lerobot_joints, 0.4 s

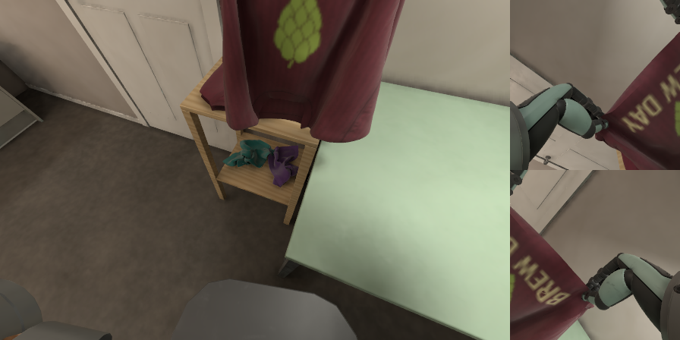R joints 127 61 -66 98 102 -101 94, 569 -95 452, 38 3 -93, 92 7 38, 0, tips 12 22 104, 17 34 102, 3 36 104. L joints 120 60 -56 98 102 -107 93, 569 104 450, 37 -4 -93, -92 9 -37, 0, tips 14 -25 103, 18 -36 103, 4 -34 103. Torso joints 175. Base. Camera 183 15 476, 52 11 -85, 15 -99 -3
{"right_j1.pos": 127.1, "right_j2.pos": 61.4, "right_j3.pos": -65.9, "right_j4.pos": 98.3, "right_j5.pos": 101.9, "right_j6.pos": -101.1, "right_j7.pos": 93.7, "right_grip.pos": 0, "right_thumb_x.pos": 12.1, "right_thumb_y.pos": 22.2, "right_thumb_z.pos": 103.6, "right_index_x.pos": 16.9, "right_index_y.pos": 34.1, "right_index_z.pos": 102.3, "right_middle_x.pos": 3.4, "right_middle_y.pos": 35.7, "right_middle_z.pos": 104.2, "left_j1.pos": 120.5, "left_j2.pos": 59.5, "left_j3.pos": -56.3, "left_j4.pos": 98.2, "left_j5.pos": 101.5, "left_j6.pos": -107.5, "left_j7.pos": 93.3, "left_grip.pos": 0, "left_thumb_x.pos": 14.2, "left_thumb_y.pos": -24.6, "left_thumb_z.pos": 103.4, "left_index_x.pos": 17.6, "left_index_y.pos": -36.3, "left_index_z.pos": 103.4, "left_middle_x.pos": 3.6, "left_middle_y.pos": -34.2, "left_middle_z.pos": 103.4, "t1.pos": 175.4, "forward.pos": 0.0, "left.pos": 0.0, "turn_left.pos": 0.0}

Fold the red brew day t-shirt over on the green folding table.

{"right_j1.pos": 127.1, "right_j2.pos": 61.1, "right_j3.pos": -66.0, "right_j4.pos": 98.0, "right_j5.pos": 101.8, "right_j6.pos": -101.0, "right_j7.pos": 93.6, "right_grip.pos": 0, "right_thumb_x.pos": 16.4, "right_thumb_y.pos": 51.8, "right_thumb_z.pos": 90.8, "right_index_x.pos": 14.1, "right_index_y.pos": 19.8, "right_index_z.pos": 93.3, "right_middle_x.pos": 4.6, "right_middle_y.pos": 28.3, "right_middle_z.pos": 98.4, "left_j1.pos": 120.3, "left_j2.pos": 59.6, "left_j3.pos": -56.2, "left_j4.pos": 98.0, "left_j5.pos": 101.4, "left_j6.pos": -107.3, "left_j7.pos": 93.0, "left_grip.pos": 0, "left_thumb_x.pos": 16.0, "left_thumb_y.pos": -53.0, "left_thumb_z.pos": 90.6, "left_index_x.pos": 14.8, "left_index_y.pos": -19.1, "left_index_z.pos": 93.5, "left_middle_x.pos": 4.4, "left_middle_y.pos": -27.6, "left_middle_z.pos": 99.4, "t1.pos": 175.5, "forward.pos": 2.2, "left.pos": 3.2, "turn_left.pos": -0.1}
